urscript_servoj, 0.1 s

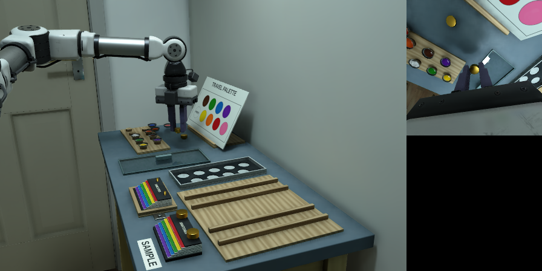R joints -82 101 95 92 79 84 -61, 686 325 71, 1 0 -100, 79 -61 1, 21. Torso joints 572. Base. Camera 460 -749 407, 26 91 -31, 96 -28 -2
servoj([-1.4322, 1.7661, 1.6542, 1.6017, 1.3812, 1.4729, -1.0695])
rq_move(206)
set_torso([0.572])
set_base([0.000, 0.000, 0.0000])

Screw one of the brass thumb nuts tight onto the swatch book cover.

servoj([-1.4704, 1.7924, 1.6455, 1.7819, 1.3667, 1.4452, -1.4080])
rq_move(224)
